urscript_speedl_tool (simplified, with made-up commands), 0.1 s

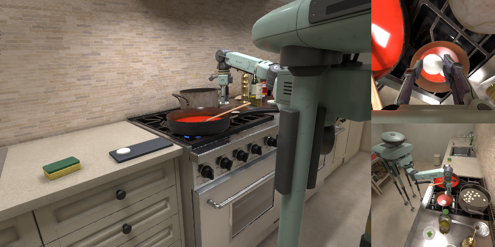R 206 208 1162, -1 100 2, 33 -2 94, 46. Base. Camera 1224, -2 27 96, 100 6 0

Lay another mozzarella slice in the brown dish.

speedl(in_tool([-0.024, 0.046, 0.028, 0.08, -0.03, 0.00]), a=5)
rq_move(159)
set_base([0.000, 0.000, 0.00])
